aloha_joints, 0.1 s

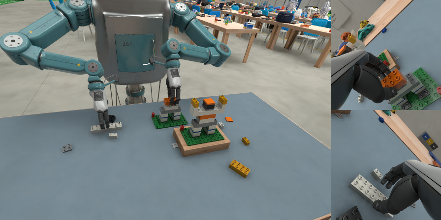R joints 65 51 -94 126 18 -75 87, 422 -181 46, 1 -1 -100, 100 1 1, 40, tips 15 19 124, 24 74 126, 6 74 125. L joints 60 37 -74 131 25 -99 82, 418 114 122, 0 -1 -100, -100 -5 0, 26, tips 15 -25 124, 24 -66 125, 6 -66 125. Torso joints 320. Base. Camera 1036 -114 524, -78 25 -57, 27 96 6
[1.040, 0.640, -1.299, 2.284, 0.429, -1.735, 1.436, 0.27, 0.015, -0.025, 0.124, 0.024, -0.066, 0.125, 0.006, -0.066, 0.125, 1.142, 0.891, -1.648, 2.203, 0.322, -1.310, 1.524, 0.42, 0.015, 0.019, 0.124, 0.024, 0.074, 0.126, 0.006, 0.074, 0.125, 0.320, 0.000, 0.000, 0.000]

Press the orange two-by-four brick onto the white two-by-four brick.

[1.034, 0.641, -1.303, 2.279, 0.419, -1.727, 1.436, 0.11, 0.018, -0.053, 0.114, 0.022, -0.050, 0.120, 0.006, -0.053, 0.120, 1.142, 0.891, -1.648, 2.203, 0.322, -1.310, 1.524, 0.42, 0.015, 0.018, 0.124, 0.024, 0.074, 0.126, 0.006, 0.074, 0.125, 0.320, 0.000, 0.000, 0.000]
